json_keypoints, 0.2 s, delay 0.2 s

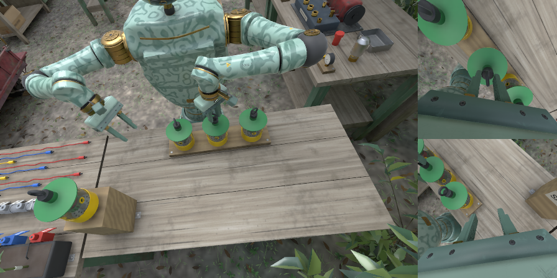R 432 -201 1059, 23 41 -88, 87 -50 0, 46. L 376 101 1006, 0 0 -100, 59 -81 0, 27. Base. Camera 814 117 1581, -51 -7 -86, 8 99 -12
{"right": {"points": [404.2, -249.9, 1164.6, 403.4, -184.4, 1058.8, 460.4, -217.2, 1058.5]}, "left": {"points": [375.5, 101.2, 1125.7, 389.4, 82.7, 1005.7, 361.8, 120.2, 1005.7]}, "base": [0.0, 0.0, 0.000]}

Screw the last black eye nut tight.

{"right": {"points": [404.3, -250.0, 1164.6, 403.5, -184.3, 1058.9, 460.4, -217.1, 1058.5]}, "left": {"points": [376.6, 101.2, 1128.1, 395.7, 73.9, 1007.9, 355.8, 128.8, 1008.3]}, "base": [-0.1, -0.2, 0.000]}
